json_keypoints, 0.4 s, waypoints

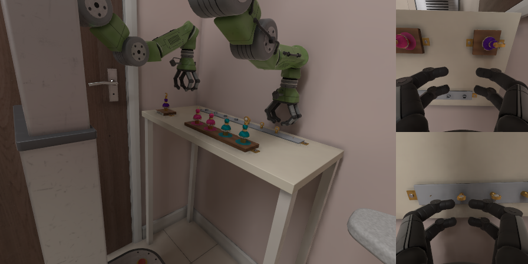R 629 -145 41, 0 0 -100, 1 100 0, 22, tips 19 -19 131, 18 19 130, -18 18 130, -18 -18 130. L 447 261 123, 0 0 -100, 1 100 0, 45, tips 18 30 131, 18 -31 131, -18 -31 131, -18 31 131. Base. Camera -159 -523 257, 63 70 -32, 76 -65 7
{"right": {"points": [629.5, -144.8, 160.6, 629.1, -165.6, 40.6, 629.4, -124.0, 40.6], "thumb": [18.8, -18.8, 130.5], "index": [18.4, 18.8, 130.4], "middle": [-18.4, 18.4, 130.5], "ring": [-18.4, -18.2, 130.5]}, "left": {"points": [447.6, 261.5, 242.7, 447.7, 294.0, 122.7, 447.1, 228.8, 122.8], "thumb": [18.5, 30.5, 131.0], "index": [18.4, -30.7, 131.0], "middle": [-18.4, -30.6, 130.7], "ring": [-18.4, 30.6, 130.7]}, "base": [0.0, 0.0, 0.000]}

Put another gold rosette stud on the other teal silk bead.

{"right": {"points": [628.2, -145.4, 143.0, 627.8, -164.2, 23.0, 628.1, -126.5, 23.0], "thumb": [18.8, -15.9, 130.5], "index": [18.4, 15.8, 130.4], "middle": [-18.4, 15.4, 130.5], "ring": [-18.4, -15.2, 130.5]}, "left": {"points": [447.2, 261.5, 243.0, 447.5, 294.1, 122.9, 446.8, 228.6, 123.0], "thumb": [18.5, 30.3, 131.0], "index": [18.4, -30.9, 130.9], "middle": [-18.4, -30.8, 130.6], "ring": [-18.4, 30.3, 130.6]}}
